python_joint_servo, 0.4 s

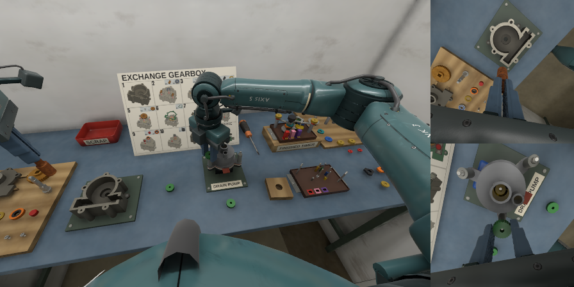R joints 87 22 -89 95 -92 89 126, 449 -45 977, -1 1 -100, -80 -60 0, 26. L joints 106 71 -89 113 -79 103 -22, 391 328 1102, 1 0 -100, -91 -42 -1, 5. Torso joints 429. Base. Head -9 45. Camera 110 -12 1360, 70 -11 -70, -15 -99 0
right.servo_j([1.514, 0.389, -1.560, 1.663, -1.614, 1.559, 2.201])
right.gripper.move(0.026)
left.servo_j([1.855, 1.237, -1.551, 1.976, -1.372, 1.792, -0.376])
left.gripper.move(0.005)
torso.move(0.429)
base.move(0.000, 0.000, 0.000)
head.move(-0.149, 0.780)

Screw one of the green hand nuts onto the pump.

right.servo_j([1.544, 0.379, -1.580, 1.648, -1.583, 1.559, 2.860])
right.gripper.move(0.000)
left.servo_j([1.864, 1.233, -1.545, 1.968, -1.364, 1.804, -0.377])
left.gripper.move(0.000)
torso.move(0.424)
